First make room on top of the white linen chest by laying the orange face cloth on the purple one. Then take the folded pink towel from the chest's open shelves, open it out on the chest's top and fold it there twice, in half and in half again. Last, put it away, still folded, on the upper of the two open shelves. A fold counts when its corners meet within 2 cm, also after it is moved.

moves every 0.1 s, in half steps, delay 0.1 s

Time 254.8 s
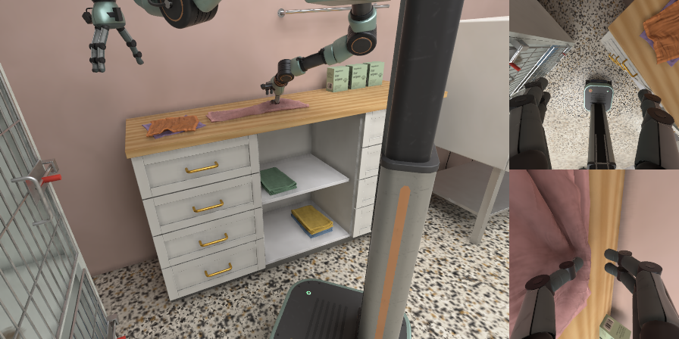C526 R514574610476563574475422558029t500476645i512522646m488523646e592511527 L404516465500600500541500591126t500575645i512426647m488426647e466484422

R484452492472502489500
R470458483468500487500
R457464477466498487500
R441468469464498489500
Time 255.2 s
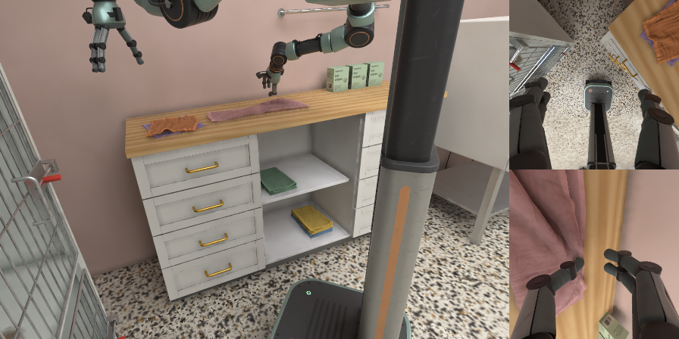C526 R508566606483579558470439573028t500477645i512522646m488522646e587507534 L404516465500600500541500591126t500575645i512426647m488426647e466484422

R429472464464498491500
R419476458468496493500
R409480454472494493500
R407484454478494496500
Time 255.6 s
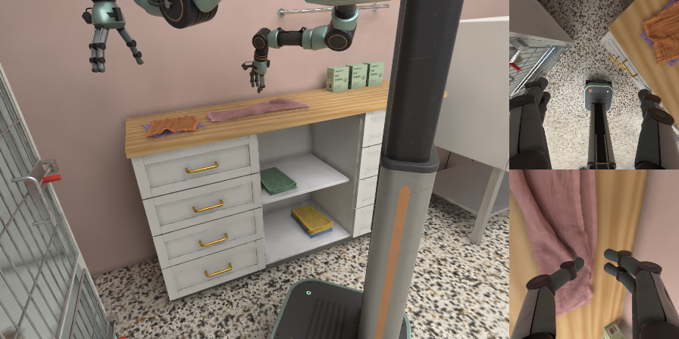C526 R491562598487592537464461585028t500477645i512522646m488522646e567510534 L404516465500600500541500591126t500575645i512426647m488426647e466484422

R405486452482492500500
R409490454486492502500
R411492454490494502500
R413494456492494502500
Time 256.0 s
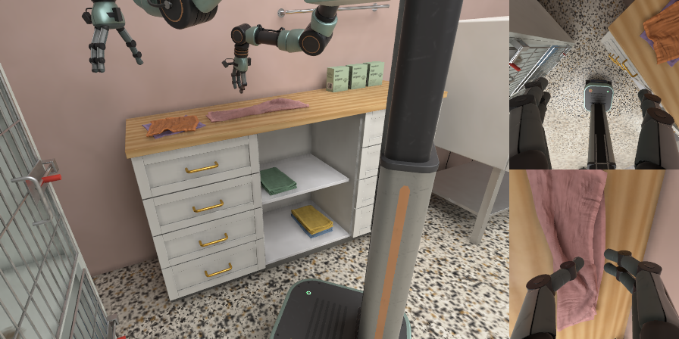C526 R470560588485596525459471587028t500477645i512522646m488522646e546511529 L404516465500600500541500591126t500575645i512426647m488426647e466484422

R425496462496494504500
R447496473
R470496481500498502500
R486496490
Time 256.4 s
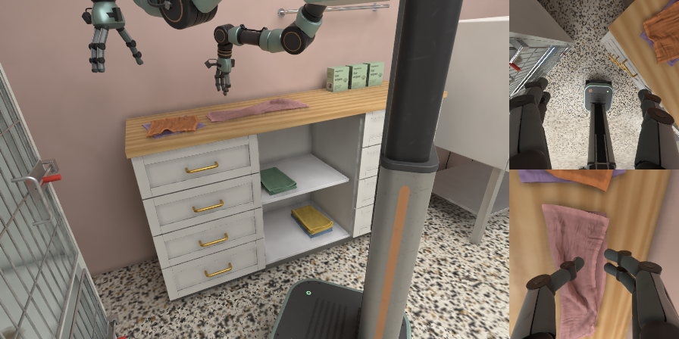C526 R458560582483596522457472586028t500477645i512522646m488522646e535509525 L404516465500600500541500591126t500575645i512426647m488426647e466484422

hold
hold
hold
hold
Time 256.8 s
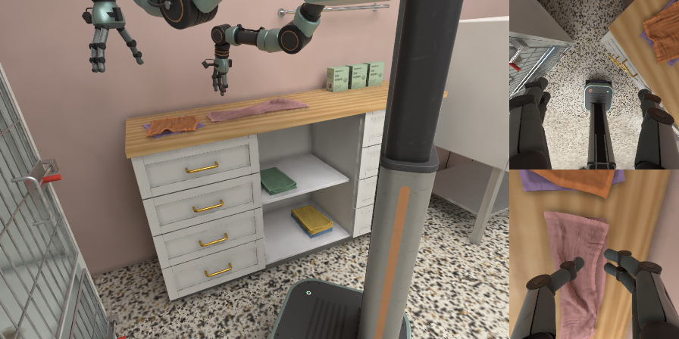C526 R457560582482596522457472586028t500477645i512522646m488522646e534509524 L404516465500600500541500591126t500575645i512426647m488426647e466484422

hold
hold
R504498498
hold
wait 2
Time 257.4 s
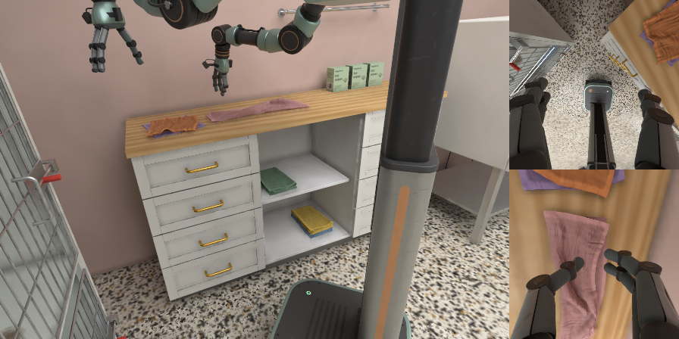C526 R457560582482596522457472586028t500477645i512522646m488522646e535509524 L404516465500600500541500591126t500575645i512426647m488426647e466484422

R510498500500496500500t500497500i500503500m500503500
R522500506502490498500
R540502517502482496500
R557504523504474494500
